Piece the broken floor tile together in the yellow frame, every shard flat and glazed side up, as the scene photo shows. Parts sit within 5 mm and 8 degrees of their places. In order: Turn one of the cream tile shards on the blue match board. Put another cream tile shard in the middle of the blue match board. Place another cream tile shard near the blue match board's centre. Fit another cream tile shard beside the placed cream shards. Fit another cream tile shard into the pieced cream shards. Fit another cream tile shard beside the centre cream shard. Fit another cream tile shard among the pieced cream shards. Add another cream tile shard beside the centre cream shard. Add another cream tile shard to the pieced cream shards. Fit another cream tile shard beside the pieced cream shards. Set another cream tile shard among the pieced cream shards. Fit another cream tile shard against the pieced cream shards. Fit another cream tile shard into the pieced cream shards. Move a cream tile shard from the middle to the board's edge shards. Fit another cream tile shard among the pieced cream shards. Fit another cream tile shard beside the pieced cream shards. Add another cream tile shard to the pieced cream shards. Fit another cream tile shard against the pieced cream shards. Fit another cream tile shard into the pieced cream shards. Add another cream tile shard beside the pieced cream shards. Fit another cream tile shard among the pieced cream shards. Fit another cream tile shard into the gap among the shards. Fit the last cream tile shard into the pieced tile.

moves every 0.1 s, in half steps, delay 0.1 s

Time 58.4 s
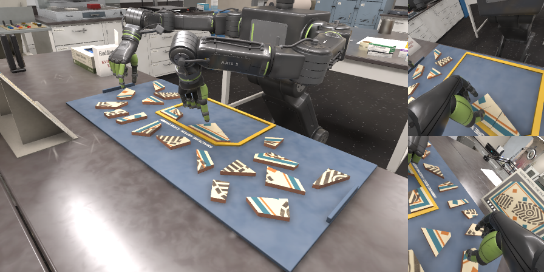C530 R438580482501600500462500407031t515515625i514579625m506544574r490540566l479538559e461541578 L505587431527595485514481403020t515477624i515428626m506457574r490460566l479461560e565541412

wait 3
L504500500
hold
hold
L504488494502496502500t500503500i500498500
L504480488502488504500t500508500i500493500
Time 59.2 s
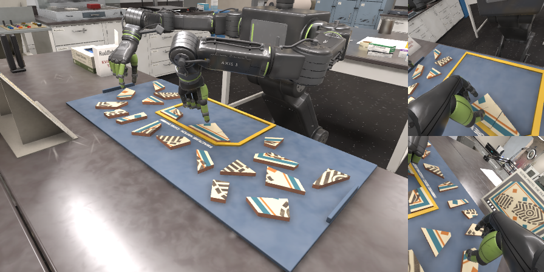C530 R438580482501600500462500407031t515515625i514579625m506544574r490540566l479538559e461541578 L505587431527595486514481403020t515477624i515428626m506457574r490460566l479461560e566541412

L504480478502478508500
L504484468502468510500
L504488456500456516500e552496472
L504492448500446520500e570496468
L504494442498440520500
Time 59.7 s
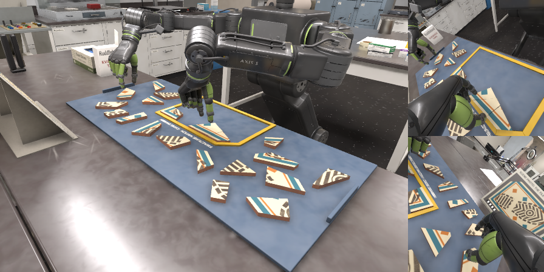C530 R438580482501600500462500407031t515515625i514579625m506544574r490540566l479538559e461541578 L505583422520598494544485412031t515485624i515421626m506456574r490460566l479461560e575540407

L504498440496436520500
L504498442494436522500
L504498442490436522500
L502498442486436520500
L502500444484438516500
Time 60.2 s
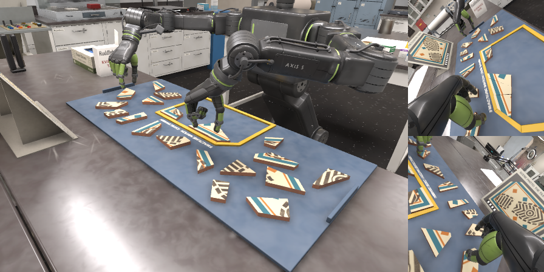C530 R439580482501600500462500407031t515515625i514579625m506544574r490540566l479538559e461541578 L505583405504600495589494455031t515485624i515421626m506456574r490460566l479461560e596541400

L500500448484440514500
L500504450484442512500e524488498
L500508458486450510500
L500512468488462506500
L500520480492474502500
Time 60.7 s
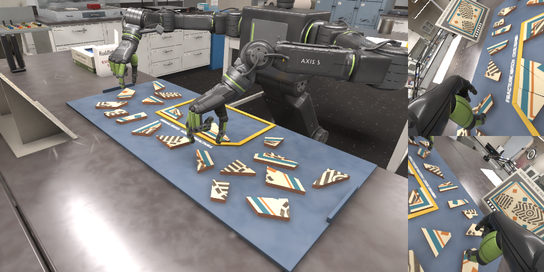C530 R439580482501600500462500407031t515515625i514579625m506544574r490540566l479538559e461541578 L505585391499598481600502505031t515485624i515421626m506456574r490460566l479461560e605539399

L500522488494484502500
L502514494
L502504500498498500500
L502498502
hold
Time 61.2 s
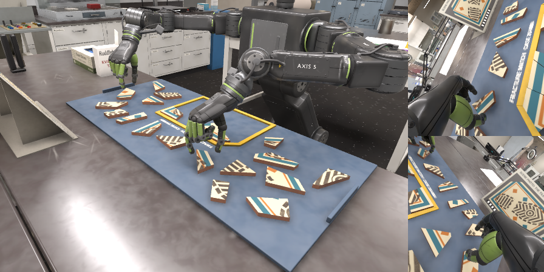C530 R439580482500600500462500407031t515515625i514579625m506544574r490540566l479538559e461541578 L505589388501598478599503516031t515485624i515421626m506456574r490460566l479461560e604541399

hold
hold
hold
L500496502
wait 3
L502508500
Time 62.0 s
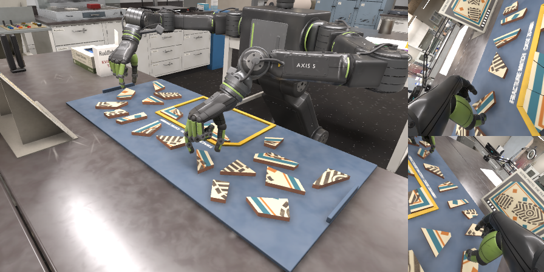C530 R439580482500600500462500407031t515515625i514579625m506544574r490540566l479538559e461541578 L505588388501597478599503516031t515485624i515421626m506456574r490460566l479461560e604541399

L502518498
L502522498
L500522498
L500516500
L502510500
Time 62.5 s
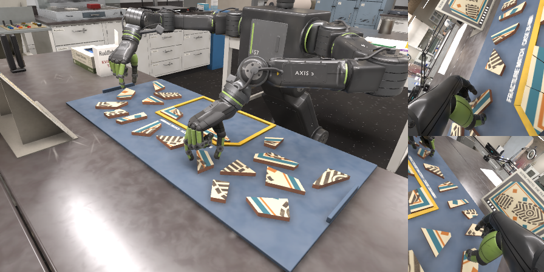C530 R439580482500600500462500407031t515515625i514579625m506544574r490540566l479538559e461541578 L505594388501597478599503516031t515485624i515421626m506456574r490460566l479461560e604543399

hold
hold
Lt500493500i500506500
Lt500487500i500512500
Lt500487500i500513500
Lt500489500
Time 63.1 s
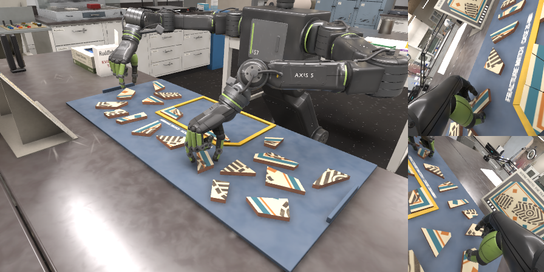C530 R439580482500600500462500407031t515515625i514579625m506544574r490540566l479538559e461541578 L505595388501597478599503516022t515479624i515427626m506457574r490460566l479461560e604543399

Lt500499499i500504499
L502500502t501495498i501508497m500500498r500500499l500500499
Lt502491497i502512496m500500497r500500497l501500497
Lt502488497m500500497
Lm500500497r500500497l501500497
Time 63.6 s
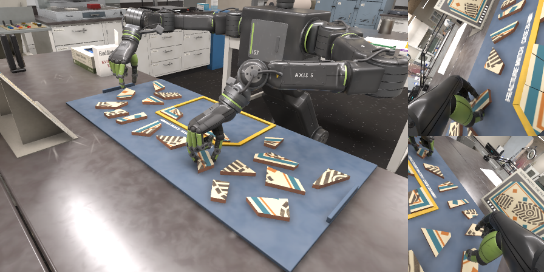C530 R438580482501600500462500407031t515515625i514579625m506544574r490540566l479538559e461541578 L505595388501597478599503516017t514476624i516432625m506456572r490460564l479461558e604543399

Lt502489498m500500497r500500497l501500497
L500496502i501511498m500500497r500500497
L500482502m500500497r500500497l500500498
L502468502500502500500
L502462504500506500500t501488497m500500497r500499497l500499498
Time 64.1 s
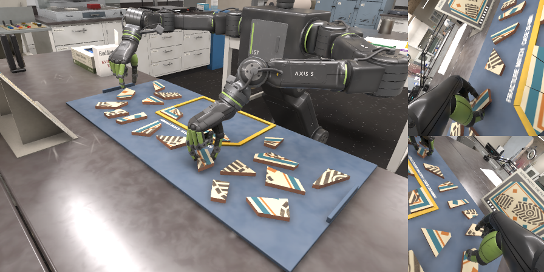C530 R439580482500600500462500407031t515515625i514579625m506544574r490540566l479538559e461541578 L505594388501597478599503516017t515476624i516432625m506456567r490460560l479461554e604543399

L500466510500512500500
L498470520500524500500m500500497
L498476528500538498500m500499498r499499499l500499499e498488498
L496480538500552498500e494492498
L492484546498564498500e486500500
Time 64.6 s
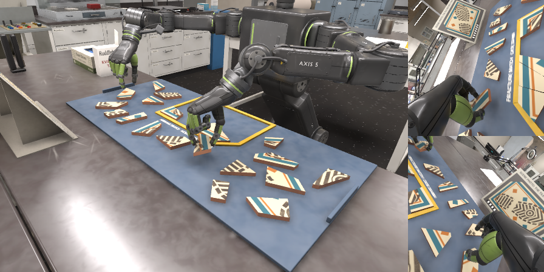C530 R439580482500600500462500407031t515515625i514579625m506544574r490540566l479538559e461541578 L504585392496597478600502492017t515476624i515432626m506456563r490459557l479459552e604540399

L490490554498576496500t500489498r500498499l500499499
L490494560498584496500
L490496562498588498500
L490496562498590498500
L490498562496590498500e428508516
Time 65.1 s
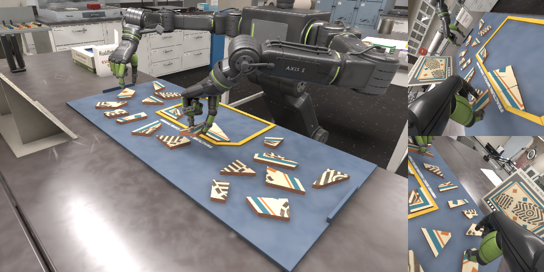C530 R439580482500600500462500407031t515515625i514579625m506544574r490540566l479538559e461541578 L500583406485597482573499432017t515476624i515432626m506455563r490457556l478458551e597542400

L490498562496588498500e424498519
Re498496500 L488498560496588500500
L490498560496590500500
L488494560496588500500
L488502558496586500500
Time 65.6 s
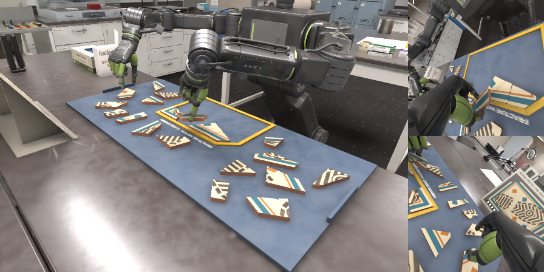C530 R438580482500600500462500407031t515515625i514579625m506544574r490540566l479538559e461539578 L496583425475597498488495401017t515476624i515432626m506455563r490457556l478458551e576542406

L488504552496578502500
L490508544498568502500
L494512536498556502500
L496516528498542502500e464488530
L500520518498528500500e474486522
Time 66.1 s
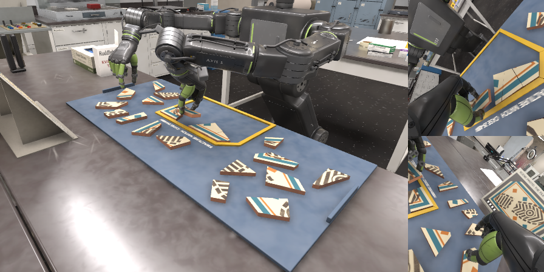C530 R438580482501600500462500407031t515515625i514579625m506544574r490540566l479538559e461540578 L492586438476596512433492426017t515476624i515432626m506455563r490457556l478458551e557543418

L500520510500516500500e482496516
L502514506500508500500
hold
hold
hold
hold
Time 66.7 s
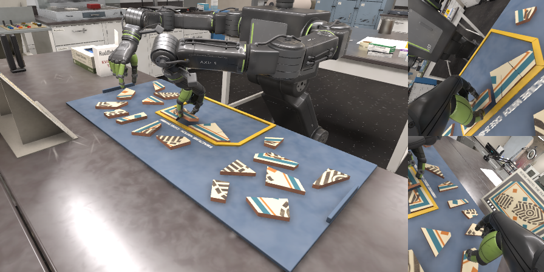C530 R438580482501600500462500407031t515515625i514579625m506544574r490540566l479538559e461539578 L492590441478597514422492437017t515476624i515432626m506455563r490457556l478458551e554541421

hold
L504498498
hold
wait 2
L506502500500498502500
L506508500
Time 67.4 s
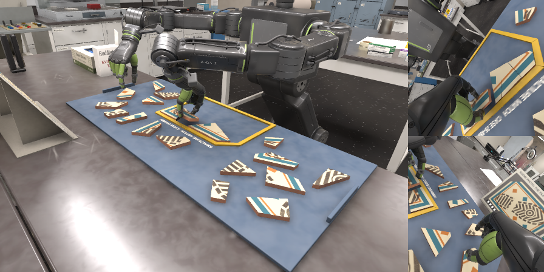C530 R438580482501600500462500407031t515515625i514579625m506544574r490540566l479538559e461539578 L492590441478597514423492437017t515476624i515432626m506455563r490457556l478458551e554541421

L506512498502498502500
L504514500
L502510500
L502508500
L502504500
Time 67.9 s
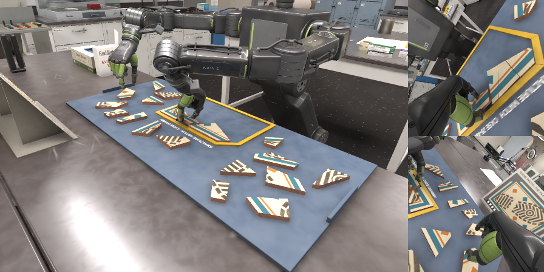C530 R438580482501600500462500407031t515515625i514579625m506544574r490540566l479538559e461539578 L492594440477596515424491436017t515476624i515432626m506455563r490457556l478458551e555543420

L500500498
L498498496t502489498
L498498496
hold
hold
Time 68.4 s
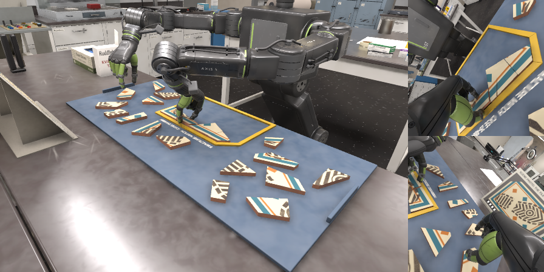C530 R438580482501600500462500407031t515515625i514579625m506544574r490540566l479538559e461539578 L491594440477596515423491436017t515476624i515432626m506455563r490457556l478458551e554544421

hold
Lt501495499i501506499
Lt500499500i500500501
Lt500502500i500498500
Lt500504500i500497499
Lt500505500i500496499
hold
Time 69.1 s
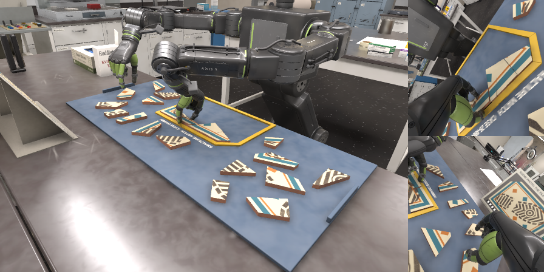C530 R438580482501600500462500407031t515515625i514579625m506544574r490540566l479538559e461539578 L491594440477596515424491436021t515478624i515429626m506455563r490457556l478458551e554543421

Lm500501504r500501504l500501503
Lm500502507
Lm500501507r500502506l501502506
Lm500500506r500501505
L500498498m500499504r500499503l500500503
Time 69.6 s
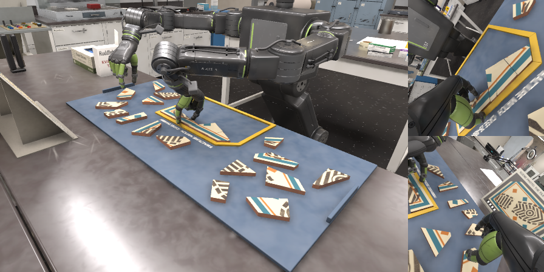C530 R438580482501600500462500407031t515515625i514579625m506544574r490540566l479538559e461539578 L491594440477596515424491436025t515481624i515426625m506457569r490459560l478460555e554544421

L496498494r500500502l500500502
L494498494m500500502r500500502l500500502
Lm500500501r500501502
Lt500499500
L502498500r500501501
